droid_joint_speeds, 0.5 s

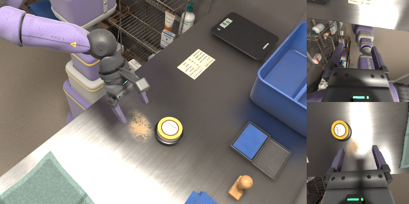R joints 114 57 -117 103 74 -56 -129, 457 -223 138, 53 1 -85, 2 -100 0, 68. L joints 121 46 -91 106 114 -102 62, 324 138 254, 0 0 -100, 0 -100 0, 68. Torso joints 410. Camera 695 -485 699, -32 46 -83, 75 66 8

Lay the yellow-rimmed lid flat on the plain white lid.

[0.00, -0.01, 0.00, -0.01, 0.00, 0.00, 0.00, 0.00, 0.00, 0.00, 0.00, 0.00, 0.00, 0.00, 0.00, 0.00, 0.000]
